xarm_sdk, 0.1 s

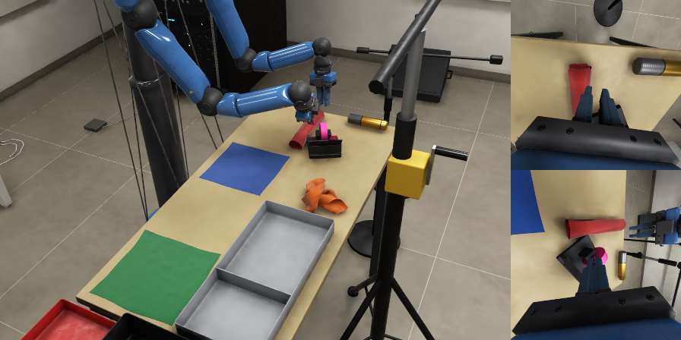R 564 20 165, -11 61 -79, -12 78 62, 2. L 526 261 91, 12 -14 -98, 99 -9 13, 17. Base. Camera 1190 -1476 1165, -40 69 -60, 89 46 -6
right.set_servo_cartesian([564.0, 20.5, 164.9, 141.8, -0.6, -170.7])
right.set_gripper_position(14)
left.set_servo_cartesian([526.3, 260.9, 90.8, 172.5, 7.3, 83.6])
left.set_gripper_position(151)
base.move(0.0, 0.0, 0.0)

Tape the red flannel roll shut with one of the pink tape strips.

right.set_servo_cartesian([553.3, 23.0, 164.5, 141.7, -1.1, -177.7])
right.set_gripper_position(3)
left.set_servo_cartesian([527.4, 252.9, 93.3, 174.9, 12.6, 85.5])
left.set_gripper_position(105)
base.move(0.1, 0.0, 0.0)
